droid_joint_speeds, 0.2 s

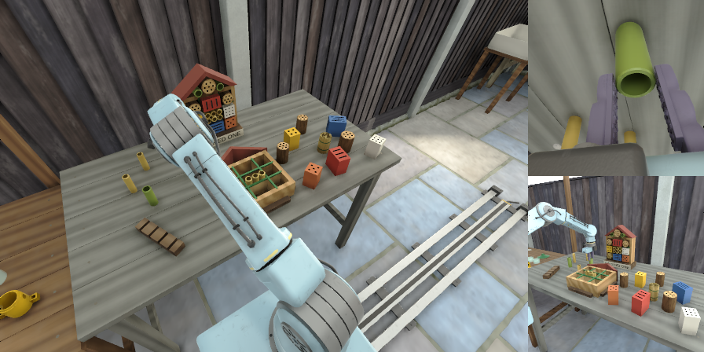R joints -13 63 -24 59 4 73 58, 734 33 82, 1 0 -100, -100 -2 -1, 29. Torso joints 530. Base. Camera 7 143 716, 57 -35 -74, -53 -85 0

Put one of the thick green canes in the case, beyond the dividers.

[0.00, 0.00, 0.00, 0.00, 0.00, 0.00, 0.00, 0.76, 0.000, 0.000, 0.000, 0.00]
